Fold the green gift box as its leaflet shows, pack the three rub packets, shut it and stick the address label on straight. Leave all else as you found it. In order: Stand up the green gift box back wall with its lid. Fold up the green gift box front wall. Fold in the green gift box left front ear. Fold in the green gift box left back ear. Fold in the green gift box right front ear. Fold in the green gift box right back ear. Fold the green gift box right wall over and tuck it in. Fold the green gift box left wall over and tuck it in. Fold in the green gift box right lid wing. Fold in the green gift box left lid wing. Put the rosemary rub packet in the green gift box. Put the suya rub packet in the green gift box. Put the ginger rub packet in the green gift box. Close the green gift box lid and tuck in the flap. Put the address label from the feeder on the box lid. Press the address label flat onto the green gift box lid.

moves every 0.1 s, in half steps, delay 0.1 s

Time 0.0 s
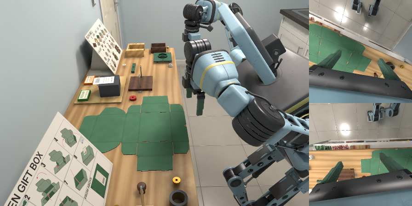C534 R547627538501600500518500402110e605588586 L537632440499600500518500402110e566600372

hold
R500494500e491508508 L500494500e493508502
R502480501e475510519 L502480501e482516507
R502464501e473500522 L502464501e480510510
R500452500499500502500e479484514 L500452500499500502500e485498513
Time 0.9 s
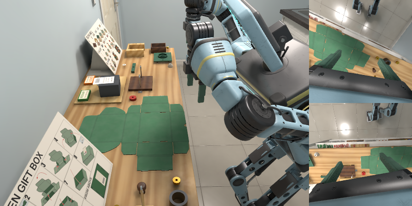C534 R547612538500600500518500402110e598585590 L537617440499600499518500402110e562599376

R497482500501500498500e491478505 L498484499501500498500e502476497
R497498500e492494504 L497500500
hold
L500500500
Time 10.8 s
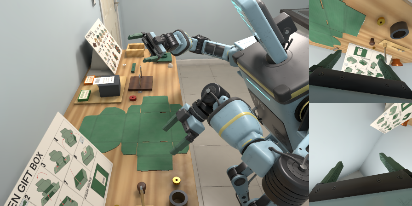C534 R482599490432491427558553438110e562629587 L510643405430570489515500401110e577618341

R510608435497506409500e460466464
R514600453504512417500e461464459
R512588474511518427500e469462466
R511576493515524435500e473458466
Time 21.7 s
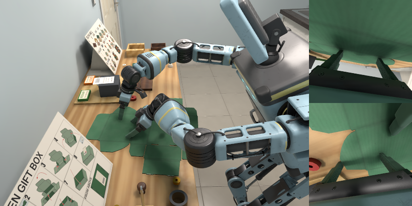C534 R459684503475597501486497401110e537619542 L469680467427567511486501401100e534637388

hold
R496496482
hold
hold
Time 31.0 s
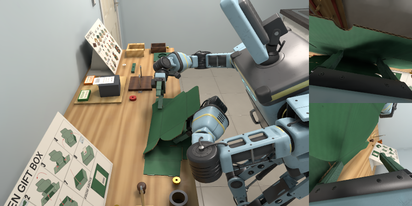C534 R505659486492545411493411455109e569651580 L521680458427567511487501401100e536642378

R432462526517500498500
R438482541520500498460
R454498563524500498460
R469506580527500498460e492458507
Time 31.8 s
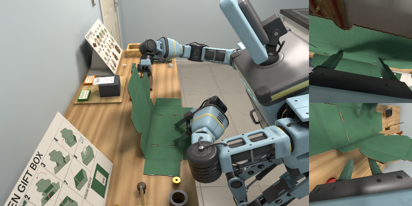C534 R489655512494572431491431428044e560637577 L521680458427568511487501401100e536642379

R522508530520502503500 L508482496489512491500
R525506527519502505531 L521480496480522490500
R527508518518502503500 L529484495476526489500
R528510506518502503500 L528486496477528490500
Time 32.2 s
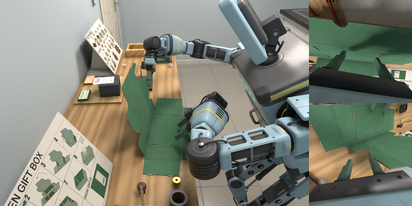C534 R494656519491581443491442419056e564634582 L524677457433574511475492403085e535637378

R529512502519502505500 L526488495479528488500
R528512499519502505500 L526488495476528489500
R531512489518502503500 L528488496477528490500
R532514479516502505500 L525490497477528490500e498468506
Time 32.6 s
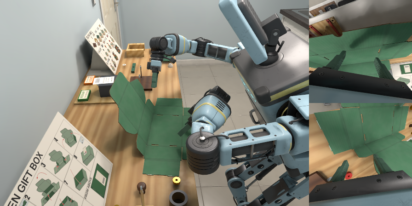C534 R501658519487588455492454412075e568633584 L530674456441580510454478414085e534631378

R532514475518502506500 L524492496476528492500
R532514472518502506535 L522492497478528493485
R526520467518502506500 L521494499479530494500
R517524462518502503500 L518494499478530496500
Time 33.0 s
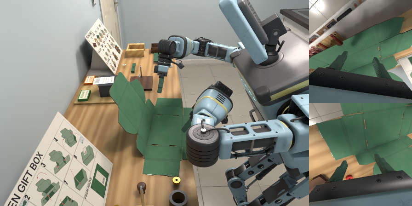C534 R508661513482593468492466406088e568632585 L535672455448585508436468431070e534625379

R511524460518502503500 L516496499480530497500
R509524462518502503500 L514498501480530497500
R503526460516502502500 L513500503481532498500
R495526458516502502500e458500460 L512502504482532501500
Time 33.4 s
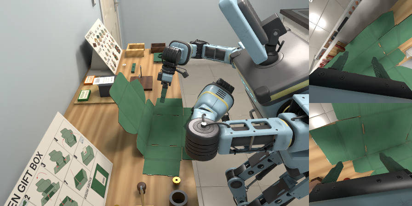C534 R510667505479596481492479403110e561633579 L539671455452587506421460454070e534621381

R490528457514502501500 L510504503482532501500
R487528457514502501500 L509504505482532501500
R487528457514502501500 L508504506482532501500
R487528457513502503500 L508504506483532502500e500480510
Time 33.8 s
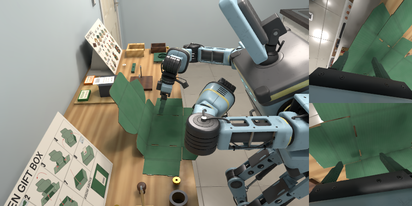C534 R508673496477597493490491401110e552634569 L541671456452588506413454481070e534618383

R486528459513500503500 L508504506483534502500
R488530463512500501500 L509508505483532502500
R493540477507502501500 L503526502489518504500
R498550493 L497546500498506506500
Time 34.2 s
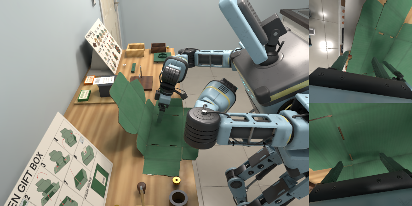C534 R505679487476597502490500401110e544636558 L543673457452587506413451508070e534615386

R500540500 L490550503501500506500
R499528502 L488544503
L489526501
L493508499
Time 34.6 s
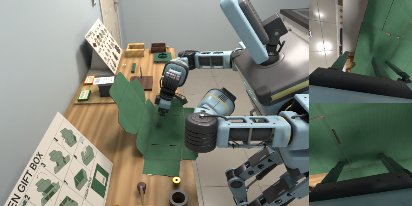C534 R505683487475597503489501401109e544638556 L541683458449586506415449508070e533620388

L496502499
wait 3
R500528500 L496500502
L493500502
hold
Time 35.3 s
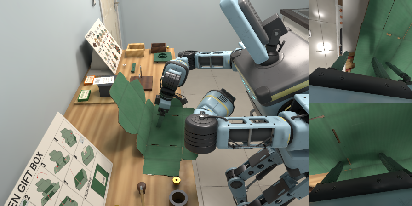C534 R505683487475597504489501401109e544638556 L541683458449586506415449508070e533621387

hold
hold
R499534502e505508506 L481502498501502498500
R499540502 L467502497500506497500
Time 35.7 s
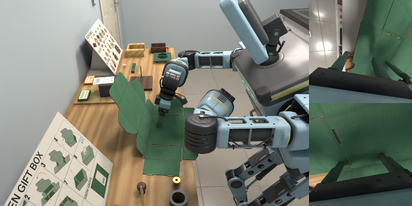C534 R505683487475597503489501401109e544638556 L540683458449586506415449509070e533621387

L472488496
L484474501
L489468501500500497500
L486468502501500493500
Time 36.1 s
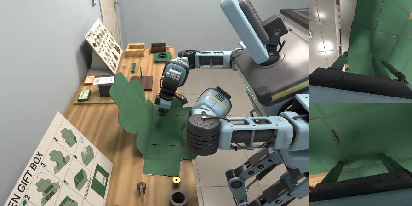C534 R505683487475597504489501401109e544638556 L536680457450587507414450511071e534619383

L484466501500500487500e505472486
L482462501498500483500e505470484
L472458494498498483500e506478479
L463458486498498483500
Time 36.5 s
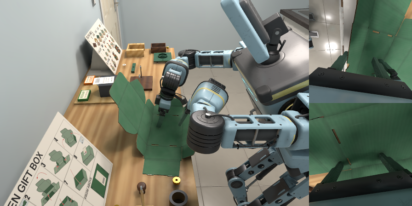C534 R505683487475597504489501401109e544637556 L534672457460591506409459511071e534614380

L452470480498500486500
L443488479498500486500
L441506482496500479500
L439516488497500475500
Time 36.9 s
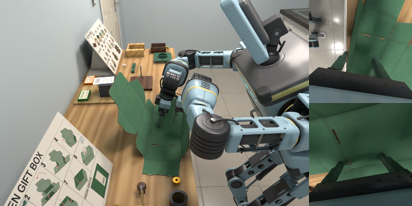C534 R505683487475597504489501401109e544638556 L525667453471596505405471512071e536612374

L438514495499500482500
L436508501499500492500
L438520505
L445530506
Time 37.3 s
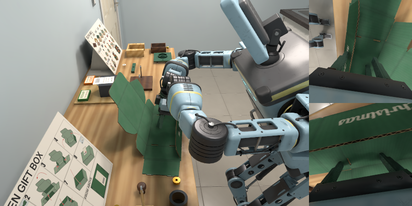C534 R505683487475597504489501401109e544638556 L513669453483598504402483512071e535616374

L465526503
L484510501499500502500e499498504
R500540500498498496500 L508488496498500499500e502486494
L532470492498500496500e505478484
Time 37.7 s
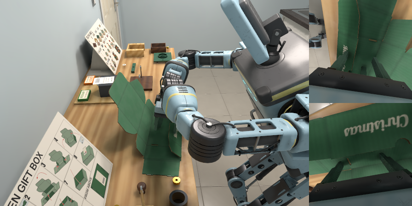C534 R505683487475597504489501401109e544638556 L509672453484599503402484513071e535618376

L549466485499500494500e507476478
L556470480499500494500
L554470476499500492500
L547466468500500487480
